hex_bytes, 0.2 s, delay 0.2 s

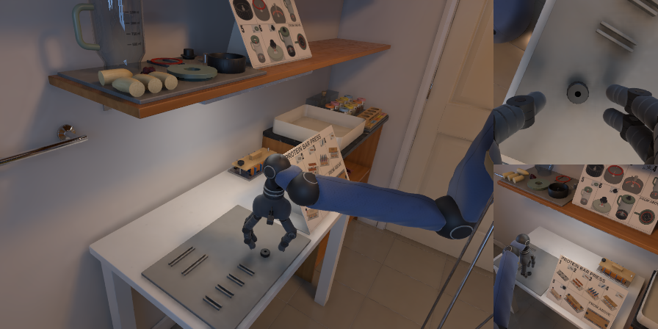R 107 667 775, 0 100 1, -98 0 19, 67, tips 0 -46 176, 15 44 178, -15 44 178. Base. Camera 732, 3 46 89, 100 -6 0

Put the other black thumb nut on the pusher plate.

80E7F989C800800800BB280083F8018007C48018007C3801800800800
